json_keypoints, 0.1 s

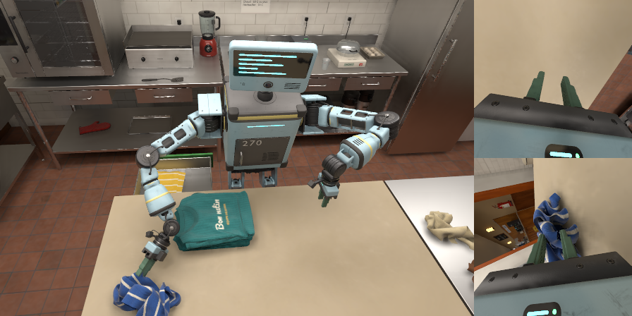R 570 -559 879, 67 -59 -46, -34 31 -89, 28. L 402 218 1036, 1 1 -100, -100 1 -1, 34. Base. Camera 1164 -277 2004, -74 11 -67, 12 99 3
{"right": {"points": [490.6, -488.2, 934.4, 578.7, -566.1, 900.4, 562.2, -551.1, 857.6]}, "left": {"points": [401.1, 216.9, 1156.2, 375.0, 217.8, 1036.0, 429.0, 217.4, 1036.4]}, "base": [0.0, 0.0, 0.000]}

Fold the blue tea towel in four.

{"right": {"points": [493.3, -489.9, 934.4, 581.4, -567.8, 900.4, 564.7, -553.0, 857.6]}, "left": {"points": [400.9, 217.2, 1156.1, 374.7, 218.1, 1035.9, 428.7, 217.6, 1036.3]}}
